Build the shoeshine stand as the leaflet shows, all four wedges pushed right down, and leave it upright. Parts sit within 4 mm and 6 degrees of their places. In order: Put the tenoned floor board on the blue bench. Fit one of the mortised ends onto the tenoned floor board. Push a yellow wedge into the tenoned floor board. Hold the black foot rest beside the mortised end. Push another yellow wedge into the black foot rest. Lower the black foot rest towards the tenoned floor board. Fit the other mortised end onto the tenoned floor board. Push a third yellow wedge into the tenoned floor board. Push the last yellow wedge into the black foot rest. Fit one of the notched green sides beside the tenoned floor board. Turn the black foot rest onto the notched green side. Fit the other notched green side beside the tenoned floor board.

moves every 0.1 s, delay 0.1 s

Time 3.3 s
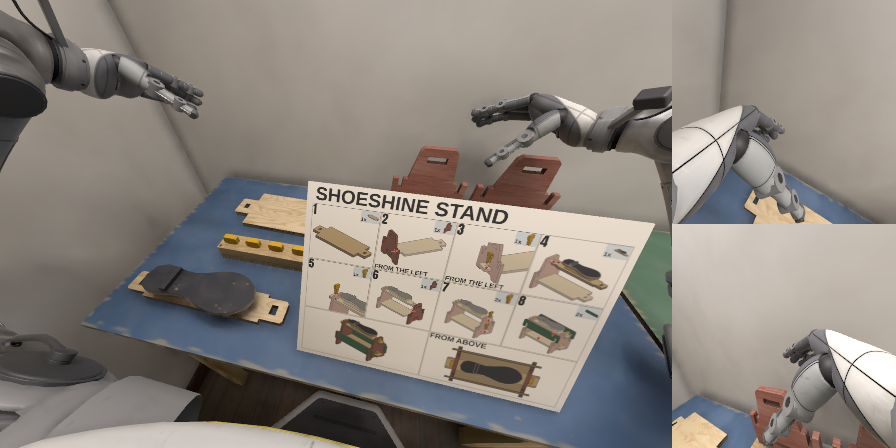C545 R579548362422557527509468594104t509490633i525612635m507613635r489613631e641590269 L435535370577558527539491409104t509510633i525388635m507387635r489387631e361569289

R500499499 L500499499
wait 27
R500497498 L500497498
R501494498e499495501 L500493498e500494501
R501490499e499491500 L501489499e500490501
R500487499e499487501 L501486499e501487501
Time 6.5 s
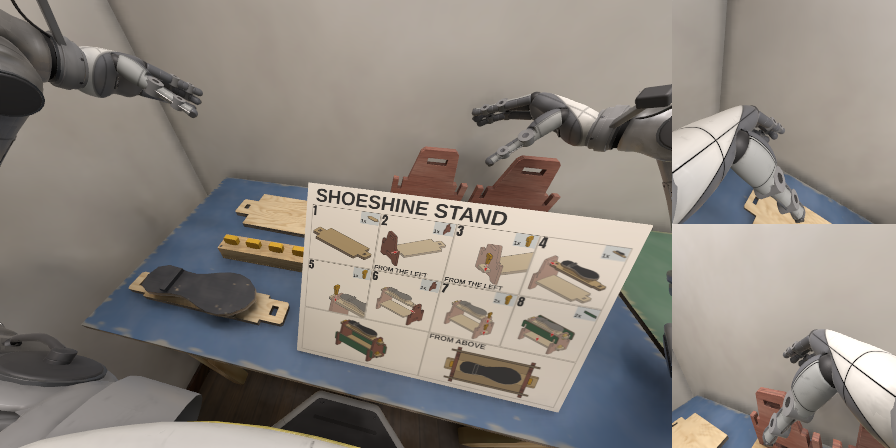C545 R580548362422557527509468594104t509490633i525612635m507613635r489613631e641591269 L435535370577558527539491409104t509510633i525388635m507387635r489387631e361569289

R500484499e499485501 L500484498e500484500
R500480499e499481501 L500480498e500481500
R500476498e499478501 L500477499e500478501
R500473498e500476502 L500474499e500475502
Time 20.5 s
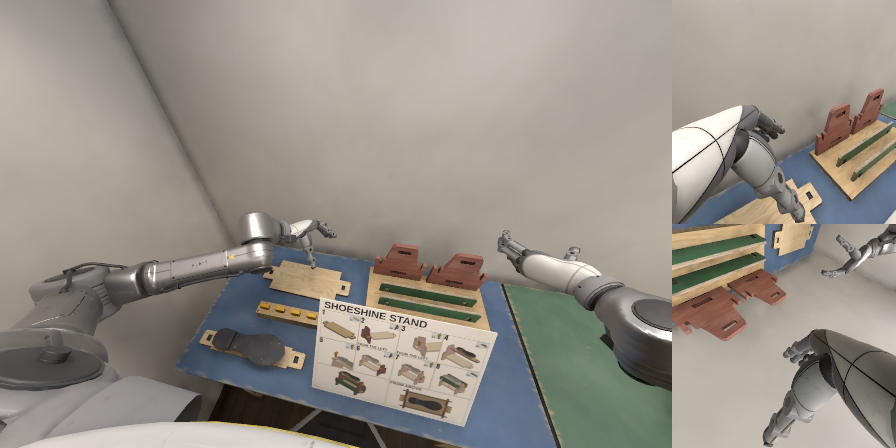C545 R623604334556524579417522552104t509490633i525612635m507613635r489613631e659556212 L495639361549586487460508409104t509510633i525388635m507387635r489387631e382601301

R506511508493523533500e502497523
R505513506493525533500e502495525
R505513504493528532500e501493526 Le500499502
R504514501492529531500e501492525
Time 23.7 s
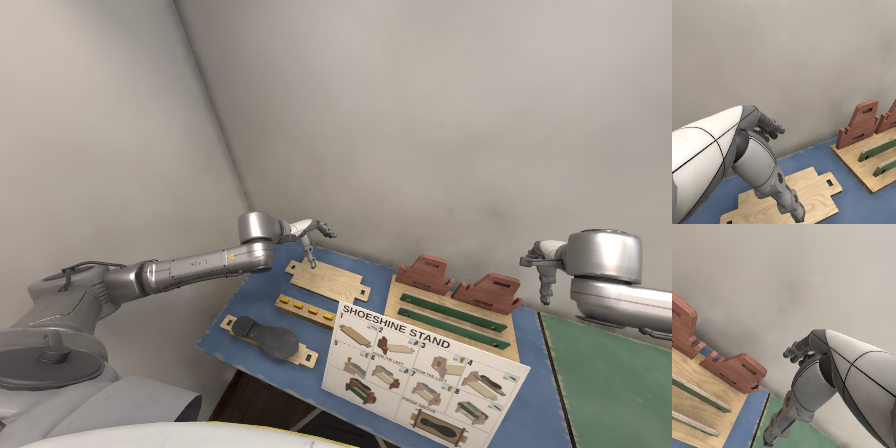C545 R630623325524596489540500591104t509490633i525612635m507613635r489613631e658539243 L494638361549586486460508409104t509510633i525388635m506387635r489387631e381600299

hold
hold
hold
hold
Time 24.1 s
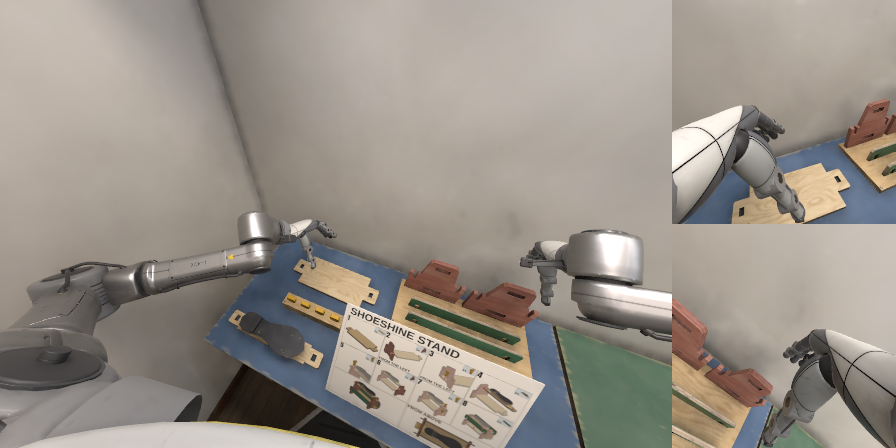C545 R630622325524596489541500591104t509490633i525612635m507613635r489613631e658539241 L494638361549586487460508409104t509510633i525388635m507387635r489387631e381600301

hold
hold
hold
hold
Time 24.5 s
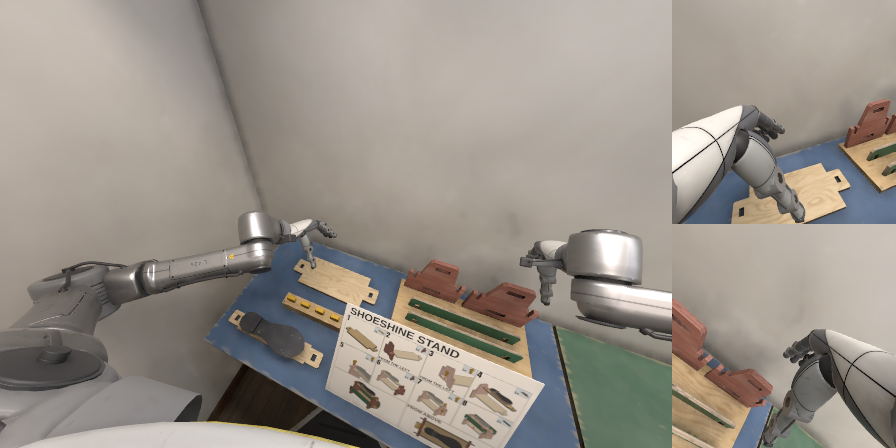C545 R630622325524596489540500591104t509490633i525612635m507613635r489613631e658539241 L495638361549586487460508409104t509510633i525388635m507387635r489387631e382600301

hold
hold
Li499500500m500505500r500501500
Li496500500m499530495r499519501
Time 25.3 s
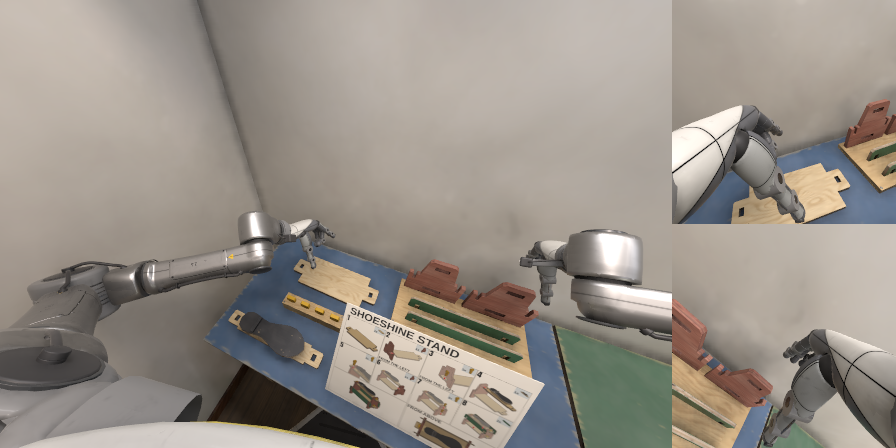C545 R630622325524597489540500591104t509490633i525612635m507613635r489613631e658539241 L494638361549586487460508409074t509510633i517388634m506451592r488456592e381600301

Lr501502483
Lm500500497r501501493
Lr500499495
Lm500500499
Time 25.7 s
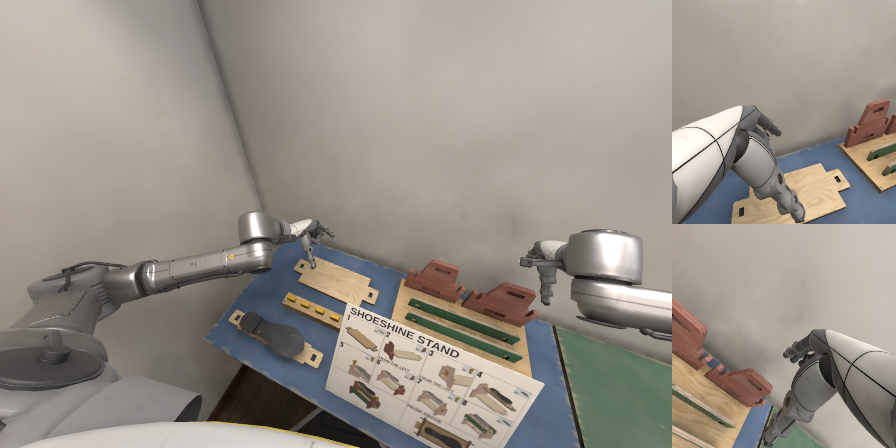C545 R630622325524596489541500591104t509490633i525612635m507613635r489613631e658539241 L494638361549586487460508409074t509510633i517388634m506453581r489458574e381600301

hold
hold
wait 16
R498503500501500497500t500502501i500498501m500498500r500498500 L505506498t501496501i500507502
R496507502502500493500t501506501i500494501m500494500r500494500 L512515497499500499500t501492501i499510502
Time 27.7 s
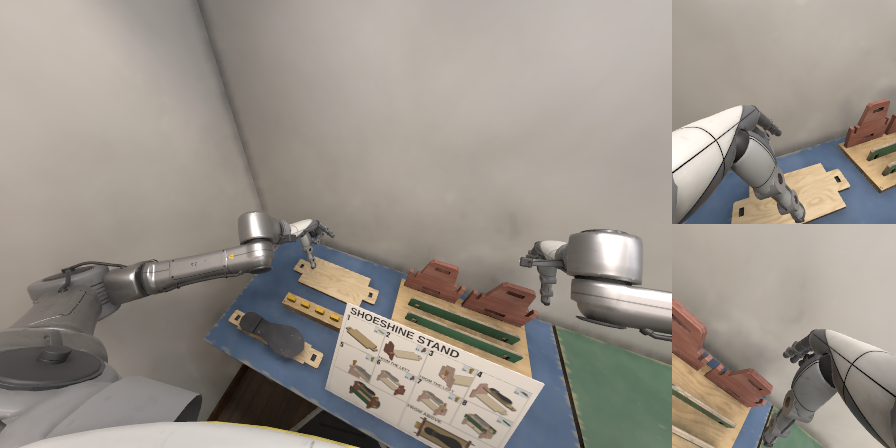C545 R630623326526596490540499591104t509490633i525612635m507612635r489613631e658540242 L495639361549586487460508409072t509509633i517389634m507453580r489457572e382601301

R494513504503500489500t501508500i500491500m500491500r500491500 L520524497498501499500t502490501i500509501
R492517505504500486500t502510500i500492499m500489500r500490500 L526531496498501499500t502490500i500504500
R491521505505501485500t502510500m500489500r500489500 L529535495498501499500t500498499i500503499
R490523504506501487500t502510500i500495499m500489500r500489500 L529536494498501498500t501498500i500504500
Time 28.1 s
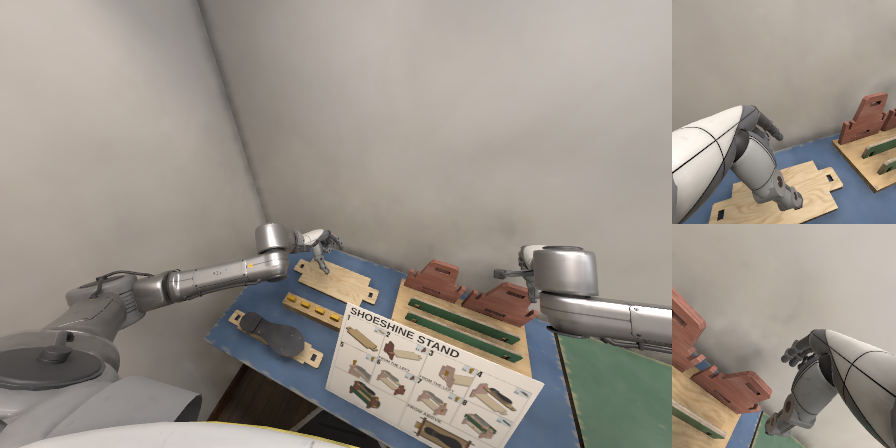C545 R628628328541591494540488591084t510501634i525601636m506602635r489602631e657548249 L504650359550585483459506409056t511498634i516398636m507453580r489457572e389609301

R491520501504500497500t502510500i500493500m500489500r500489500 L529535494498500498500i499500500
R494515497502499509500t502511500i500490500m500489500r500490500 L529536494498500499500t500492501i500505501m500500499r500500499
R498508495501498515500t502511500i500490500m500489500r500489500e505490484 L529536493498501499500t500499500i500501500m501500500
R502504496499498516500t501504500i500489500m500495500r500495500 L529535494498501499500t500499500i501502500m500500499
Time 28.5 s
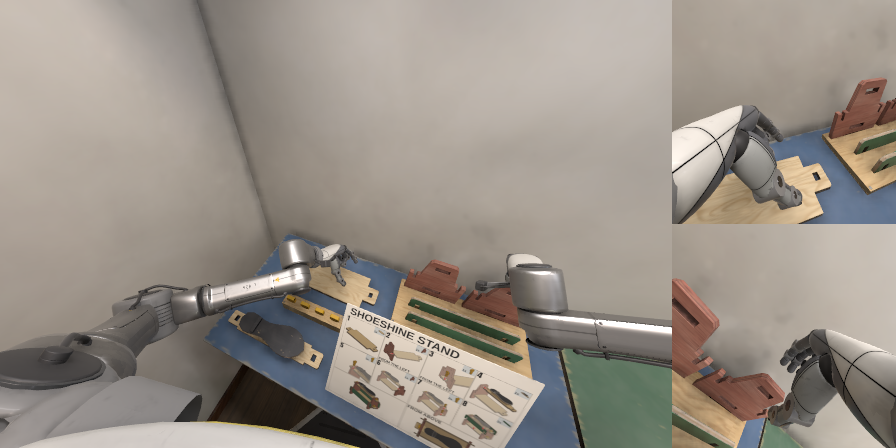C545 R625637328539592499540484590060t513513634i525592635m506588635r489589631e656557254 L518666357551583479458503409051t511494634i516402636m507453580r489457571e402620300

R508506502495499512500t500503500i500495500m500496500r500496500 L528535495498500498500t500492500i501508500m500500498r500500498
R514510509492500507500t500502500i500495500r500498500 L527534496498500498500t500501500i500499500m499500500r500500501
R516511515492500498500i500499500 L521527497498500499500t500497500i500503500r500500501e525511500
R516510516492500491500t500510499i500495499m500496499 L514518498t499505499i499495499e518506502
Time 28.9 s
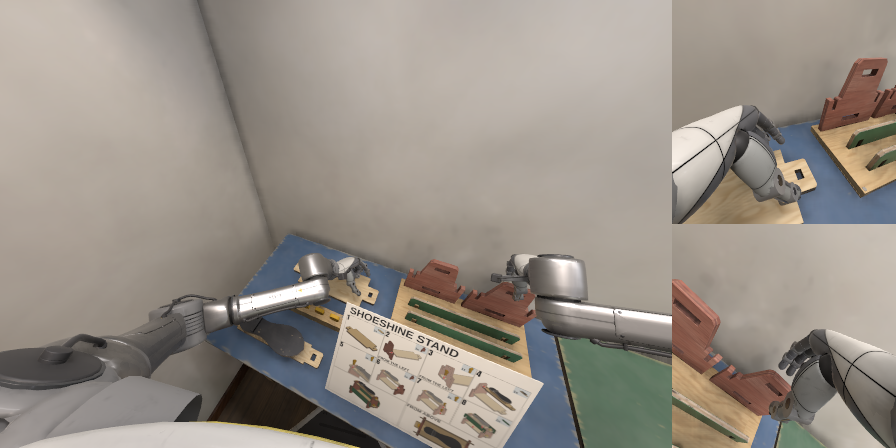C545 R629641331527596491541497591048t513518634i525583635m506582635r489583631e657552250 L530681355553581475457501410047t512492635i517405636m506453579r489457571e416629299

R512507512494500490500t500501500i500499500m500499500 L506509499e510503500
R507505507496500492500t500504500i500497500m500499500 L501502498500500500500e504501500
R503501502t499496501i500501501m500502501 Li500499500m501500500
R500499500
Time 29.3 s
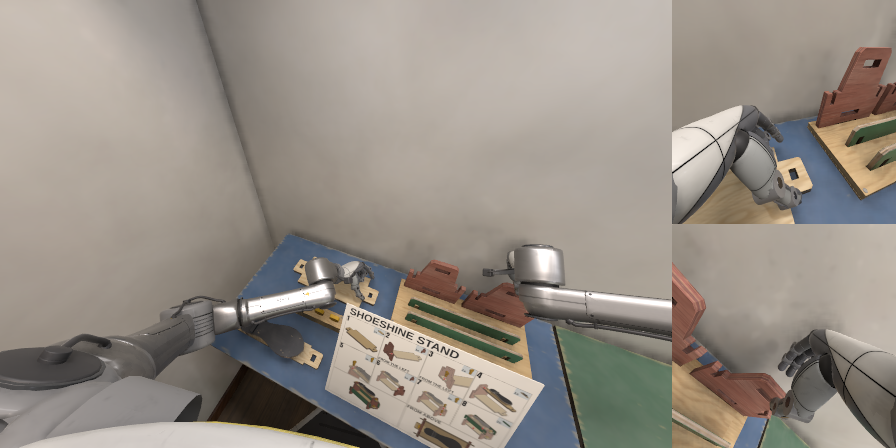C545 R634644335538591483540500591042t514523634i525581635m506580635r489582631e654555258 L533685354553581474457500410052t511496634i516402635m506453580r489457571e420630298

R499499499500500499500m500501500
Rt500499500
hold
hold
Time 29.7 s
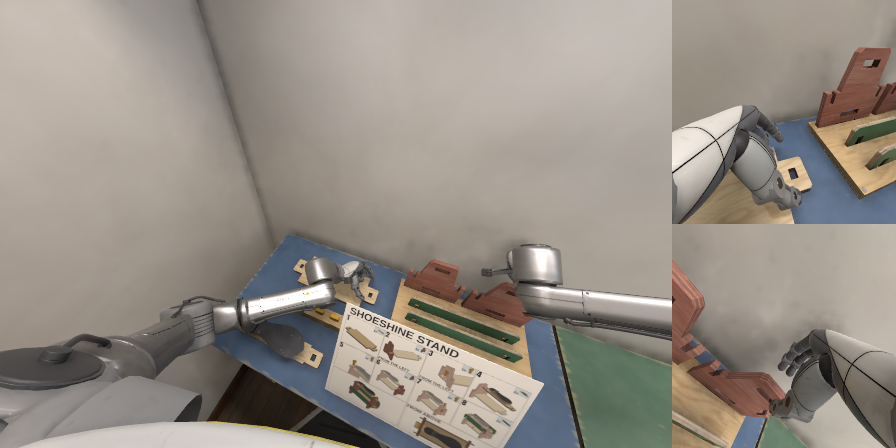C545 R635644335539591483540500591046t513520634i525582636m506582635r489582631e654555259 L533685355553581475457500410052t511496634i516402635m507453580r489457571e420630299

hold
R498498499 L498499499
R498498499 L497499500
hold
hold
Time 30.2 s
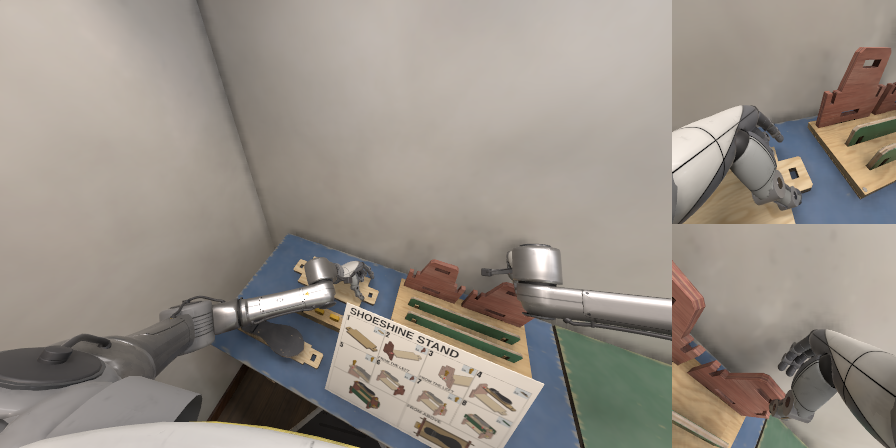C545 R634644335539591483540500591046t513520634i525582636m506582635r489582631e654555259 L532685355553581475457500410052t511496634i516402635m507453580r489457571e420630299

L499499499
hold
R499500499 L499501498
R500508498 L501508498
R502517497 L504516497
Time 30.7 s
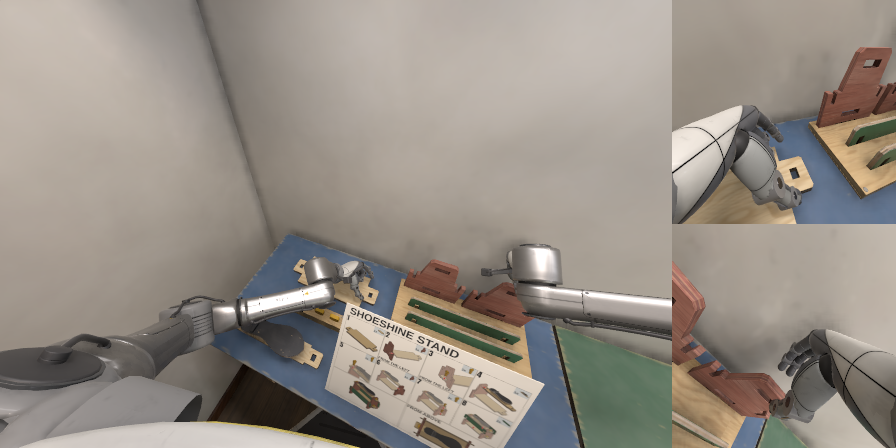C545 R634644335539591483540500591046t513520634i525582636m506582635r489582631e654555259 L532685355553581475457500410052t511496634i516402635m507453580r489457571e420630298

R505523497 L505522497
R506527497 L505523496
R505527497e497514504 L502519497
R505525496 L501512498
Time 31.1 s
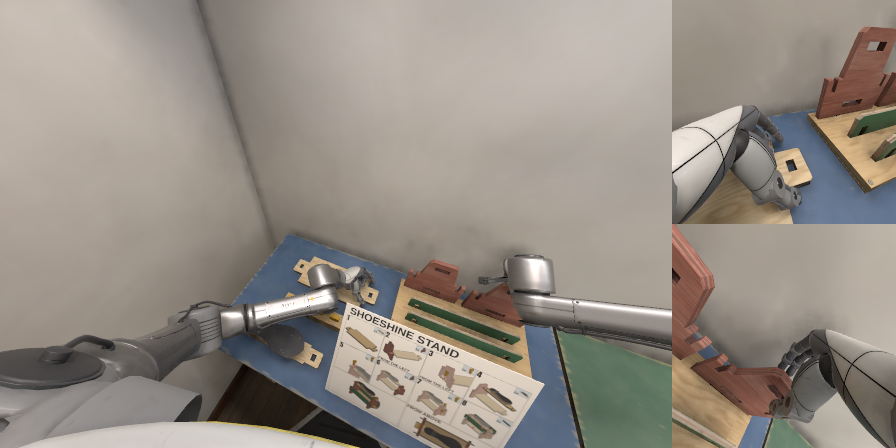C545 R636654334539591483540500592046t513520634i525582636m506582635r489582631e653561259 L534694354553581474456500410052t511496634i516402635m507453580r489457571e425633296

R503520497 L499505499
R502514497
R501507498
hold
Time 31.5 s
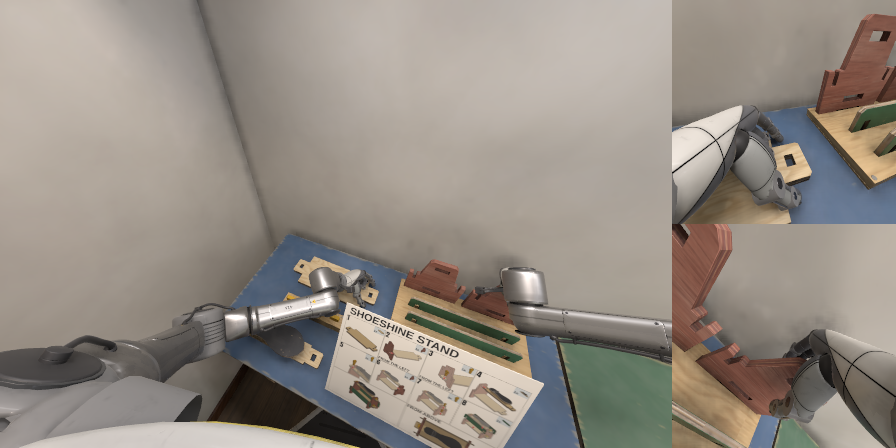C545 R639664334539590483540500591046t513520634i525582636m506582635r489582631e652566260 L535697354553581474457500410052t511496634i516402635m507453580r489457571e426634296

hold
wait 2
Lt500500501
hold
Lt500499501
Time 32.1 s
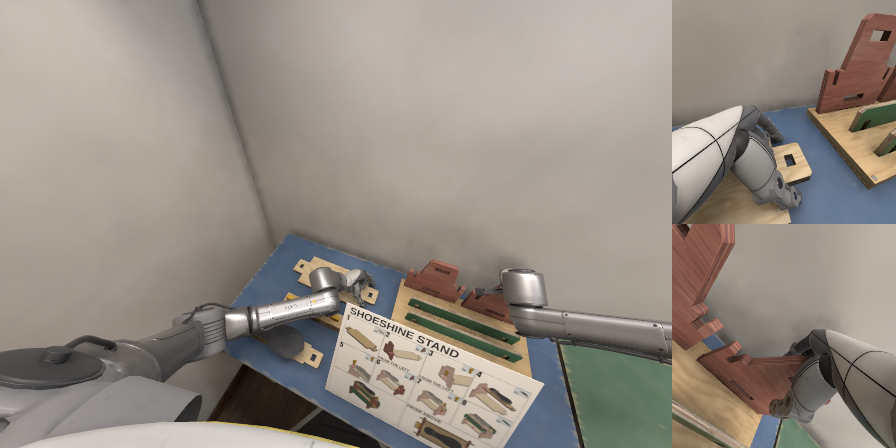C545 R639664333539591483540500592046t513520634i525582636m506582635r489582631e652566260 L535697354552581474457499410052t511496634i516402635m507453580r489457571e426634296

Rt500501500i500499500 Lt500501500i500501500
Rt501505500i500495500m500496500r500496500 Lt500498500i500504500
Rt501506500i500494500m500495500r500495500 Lt501494499i500508500
Rt501506500i500494500m500495500r500495500 Lt501491500i500510500
Rt501505500i500494500m500495500r500495500 Lt502489500i500511500
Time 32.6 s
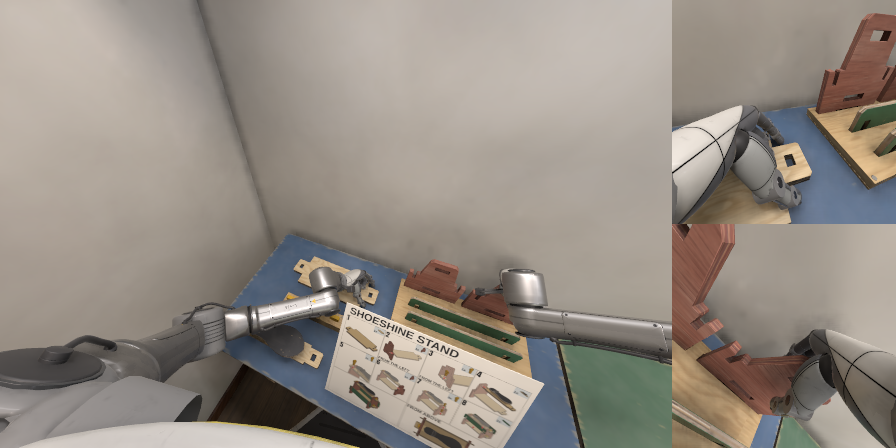C545 R639664333539591483540500591035t514525634i525576636m506577635r489578631e652566260 L535697354552581474457499410047t511494634i516410635m507453580r489457571e426634296

Rt501505500i500494500m500495500r500495500 Lt502487500i500505500
Rt501505500i500494500m500495500r500495500 Li501500500
Rt501505500i500494500m500495500r500495500 Lt500501500i501501500
Rt501505500i500494500m500495500r500495500 Lt500489500i501514499m500500499r500500498
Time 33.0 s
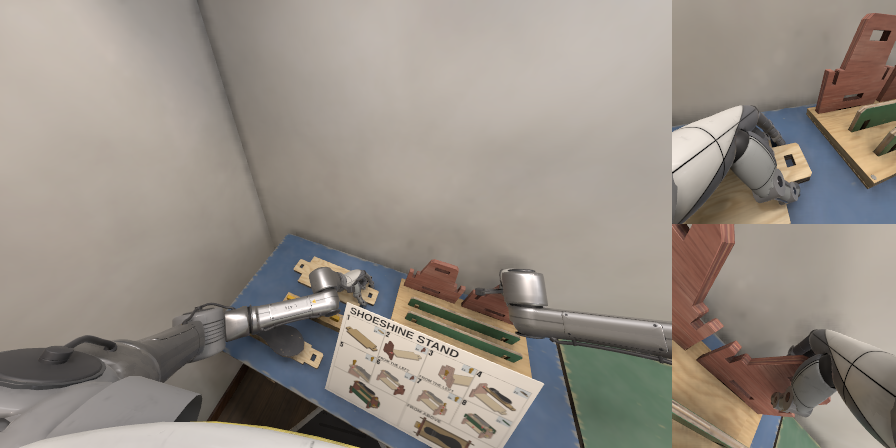C545 R639664333539591483540500591024t515530634i525569636m506572635r489572631e652566260 L535697354552581474457499410039t512488634i516414635m507453580r489457571e426634296

Rt501505500i500494500m500495500r500495500 Lt501477497i502526495m500500496r500500497
Rt501505500i500493500m500495500r500495500 Lt502468494i503531492r500500497
Rt501505500i500493500m500495500r500495500 Lt502467494i503528493m500500497r500500497
Rt500500499i500498499m500495500r500495500 Lt503466494i504529492m500500497r500500497
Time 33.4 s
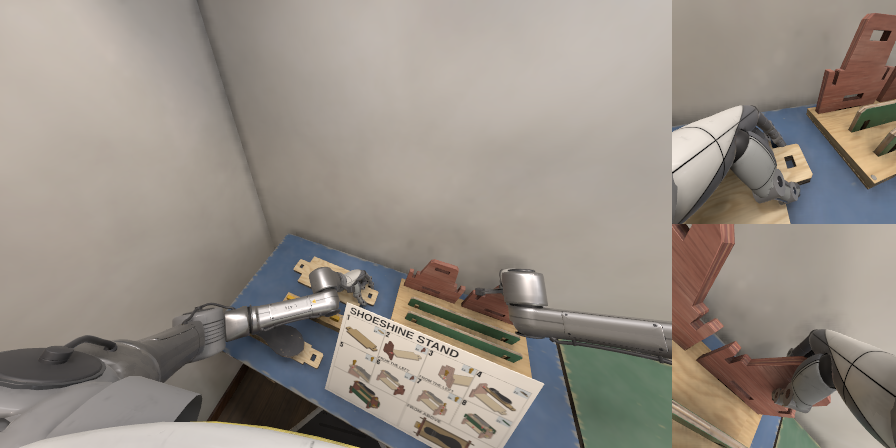C545 R639664333539591483540500592013t516535635i525563637m506565635r489566631e652566260 L535697354552581474457499410037t512488634i517419635m507453576r489457568e426634296

Rm500495500r500495500 Lt502466494i503530492m500500497r500500497
Rm500497500r500495500 Lt502467494m500500497r500500497
Rt502516496i499490497m500498498r500493500 L499501500501500499500t503467494i503529492m500500497r500499497
Rt503528491i497484495m500496497r500496499 Lt502468494m500500497r500499497
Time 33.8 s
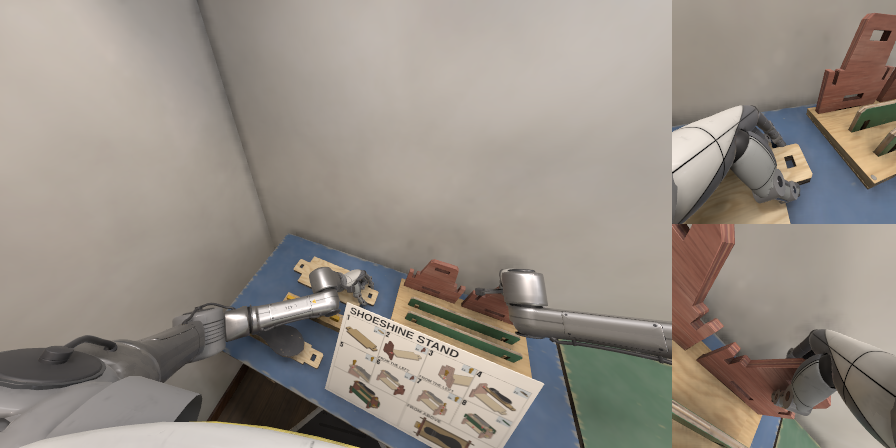C545 R639664333539591483540500592013t516533634i525562635m506561636r489561632e652566260 L535697354552581474457499410037t512488634i516419635m507453573r489456564e426634296

Rt504535486i497480493m500493496r500494498 Lt502468494i503527493m500500497r500499497
Rt504534486r500492497 Lt502469494m500500497r500499498
Rt504533487i496481492r500493497 Lt502469495m500499498
Rt504533486r500493497 Lt502470495i503526494r500498499
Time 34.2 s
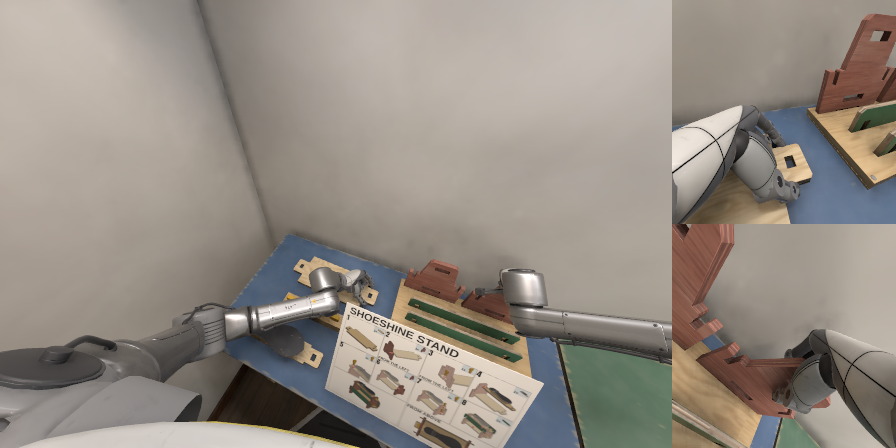C545 R639664334539591483540500591009t516535635i529560636m507561635r489560632e652566260 L535697354553581474457499410037t512488634i516419635m507453569r489455561e426634296

Rt504533486i492481491m499494497r500493497 Lt502470495m500499499
Rt504533486 Lt502471495i503525494
Rt504533486i497480491 Lt502472495
Rt504533486 Lt502472495i503524494
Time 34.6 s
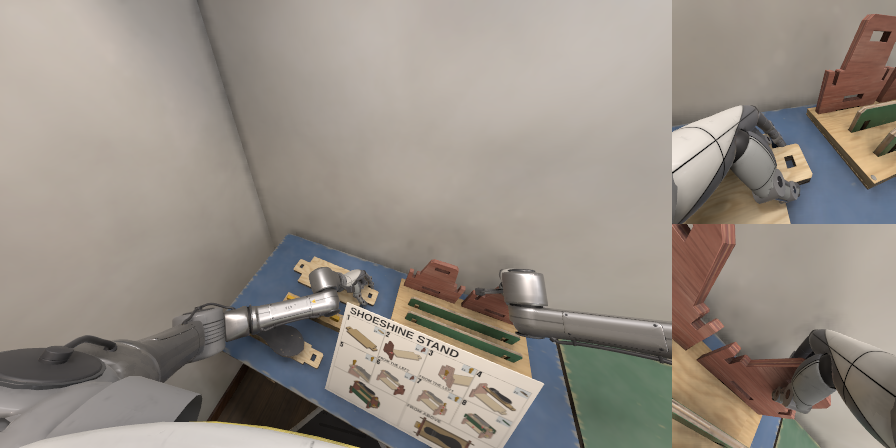C545 R639664333539591483540500592009t516535635i520560636m506561635r488560632e652566260 L535697354553581474457499410037t512488634i516418635m507451568r489453560e426634296

Rt504533486 Lt502472496
R499499500t504533486 Lt502472496
Rt504533486 Lt501472496
Rt504533487m500495498 Lt501472496i502525494
Rt504533487 Lt501471496
Rt503533487 Lt502471496
Rt503533486 Lt502471495
Rt503533486r501492496 Lt502471495
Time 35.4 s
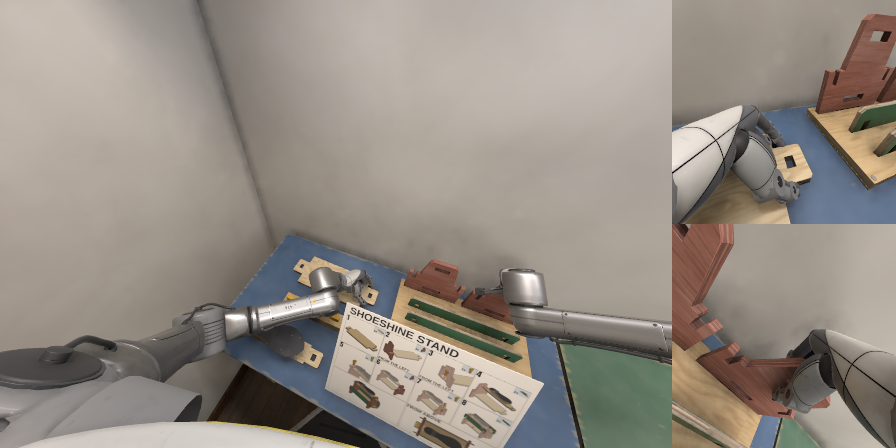C545 R639664334539591483540500591009t516535635i525560636m507561635r488560632e652566260 L535697354553581474457499410037t512488634i516418635m507451568r489453560e426634296

R499493499t503533486 L498498500t501471495
R499485499t503533486 L497492501t501471495
R496475497t503533487r500493497 L495488506t501470495
R491467491t503533487e504479496 L491489510500500498500t501471495
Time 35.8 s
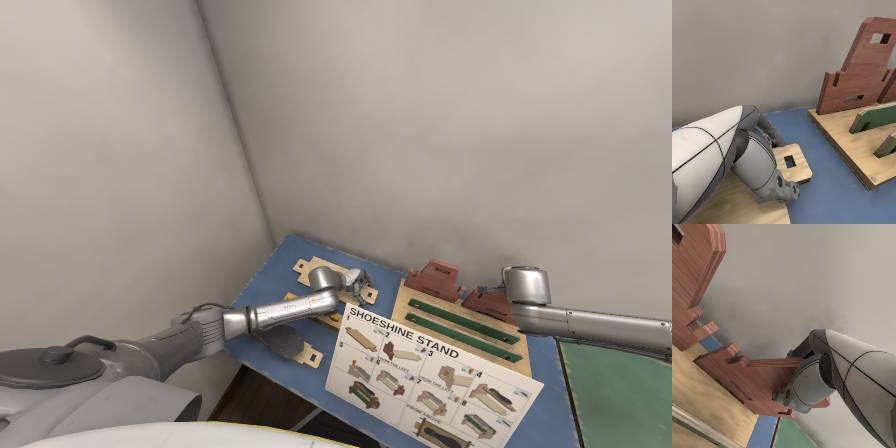C545 R639660333539591483540500592009t516535635i525560636m507561635r489560632e652565259 L534695354553581474457500410037t512488634i516418635m507451568r489453560e425634296

R484464482t503533486 L487491513499500497500t501472495
R478463475t503533486 L487492514499499497500t501472495
R471466477499497499500t503533486 L487493515499499498500t501472495
R465471485497493496500t503533486 L488494514499500498500t501472496
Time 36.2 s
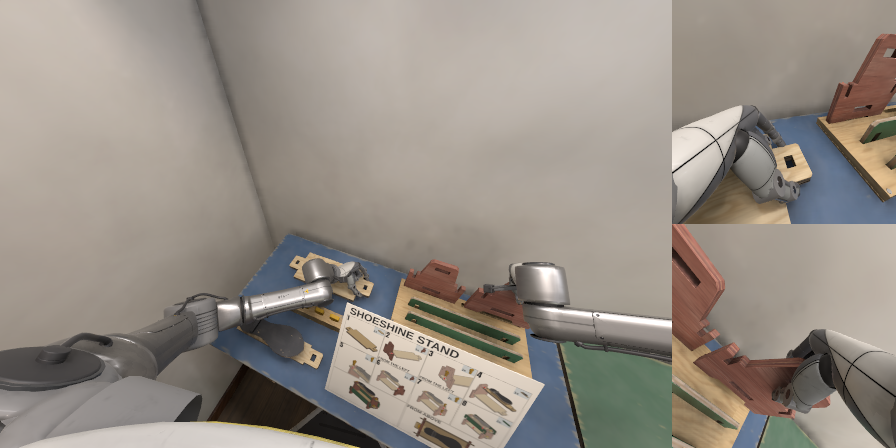C545 R632645325539591484540499592009t516535635i525560636m507561635r489560632e655556254 L530692360556579474458500409037t512488634i516418635m507451568r489453560e422630300

R463479498496489494500t503533486 L488494515499500498500t501473496
R464487510495486493500t503533486e490503529 L488494515499500498500t500473496
R466493517495485493500t503533486e487503534 L487494516499500498500t500473496i503524495
R467495518495484492500t503533486m499495498 L487494515499500498500t500473496
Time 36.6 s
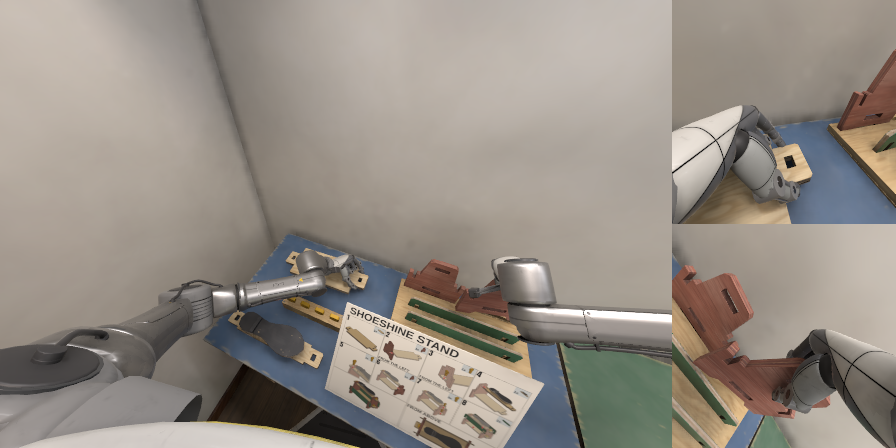C545 R617638326549586487523502597009t516535635i525560636m507561635r489560632e653555260 L526689367558577473458500409037t512488634i516418635m507451568r489453560e419625306

R465496517495484493500t503533486 L487493514499500498500t500472495
R460496516496484494500t503533486m500496498 L488493513499500498500t500472495
R454498513497485495500t503533486e478510536 L489494512499500498500t500473496
R450500509498486498500t503533486e475509536 L491495510t500473496
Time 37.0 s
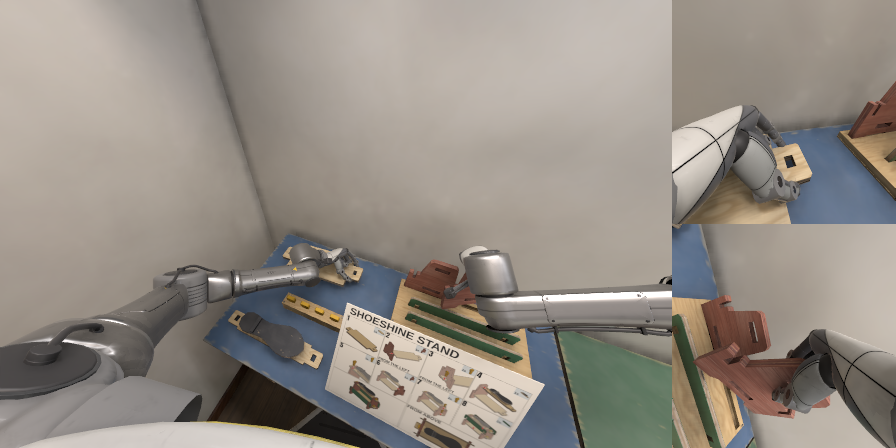C545 R602637334560580495499507600009t516535635i525560636m506561635r489560632e647558274 L521688373561574472458500409037t512488634i516418635m507451568r489453560e416618312

R448502505500489500500t503532486r500492496e475512533 L493496507500500499500t500474496
R447503500501491503500t503532486e474516529 L497497502t500474496
R448504496501493505500t503532487e474518525 Lt499474496
R449505493502495506500t503532487r500493497e475520522 Lt499474496
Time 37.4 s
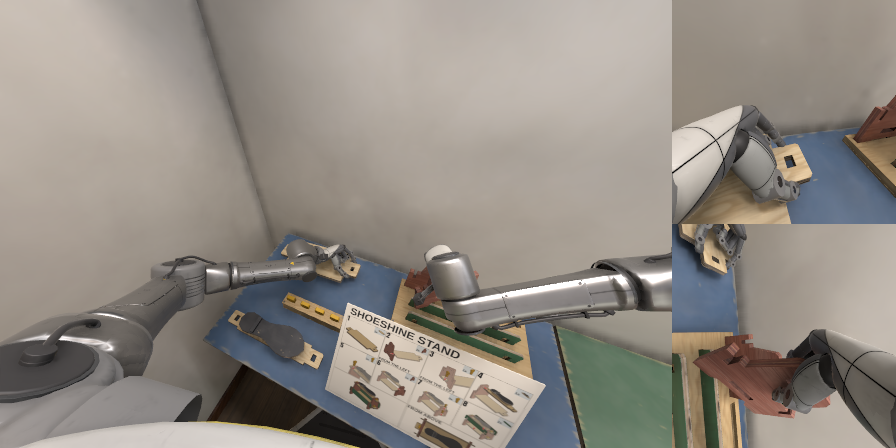C545 R580638337559580504483507598009t516535634i525560636m507561635r489560632e636563288 L519687376562573472459500409037t512488634i516418635m507451568r489453560e415614315

R449507493503495507500t503532487e475523519 L500498498t499474496
R449509495503493508500t503532487e476522516 Lt499474496
R454509501503489508500t503532487e481515512 Lt499474496
R461510507502486508500t503532487m499496499e489509507 Lt499474496
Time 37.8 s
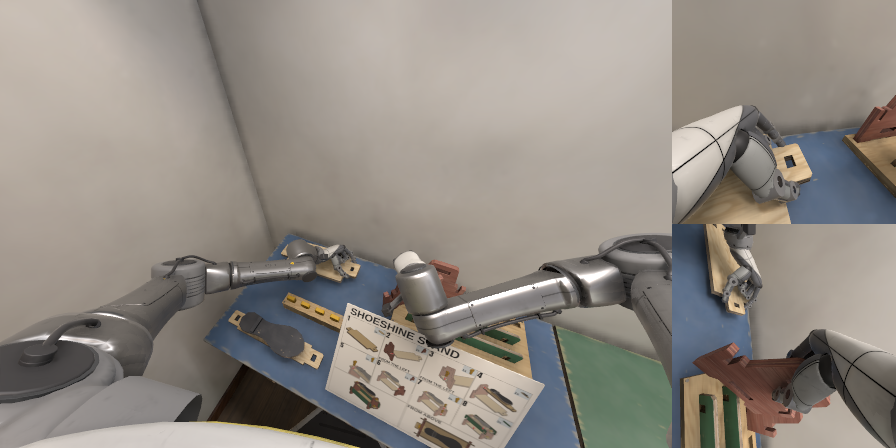C545 R557642335550586513474501596009t516535634i525560636m507561635r489561632e625573297 L519687376562573472458500409037t512488634i516418635m507451568r489453560e415614316

R471510511502484507500t503532487e498504501 Lt499474496
R480509514502483506500t503532487e503498498 Lt499474496
R487508517502482505500t503532487 Lt499474496
R492507519502482504500t503532487 Lt499474496
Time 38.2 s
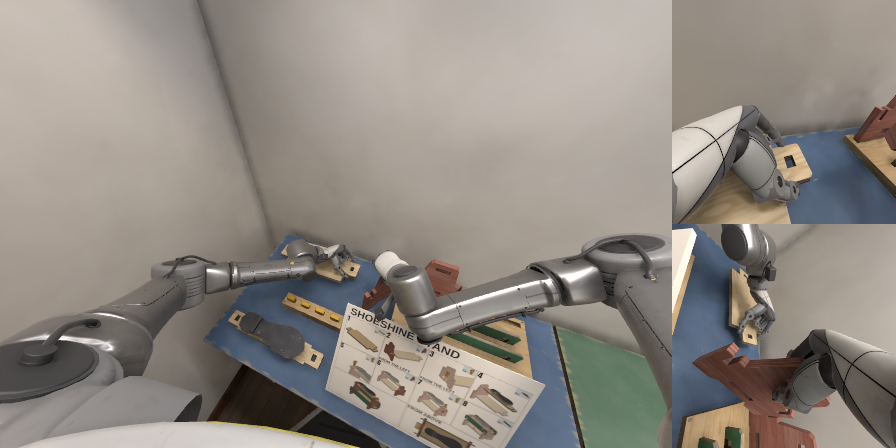C545 R545647342538589525452496587009t516535634i525560636m506561635r489561632e622576299 L519687376562573472458500409037t512488634i516418635m507451568r489453560e415614315

R496507520502482504500t503532487 Lt499474496
R499507521501482504500t503532487 Lt499474496
R500507521501482503500t503532487e509491495 Lt498474496
R501506521502482503500t503532487e507493496 Lt498474496
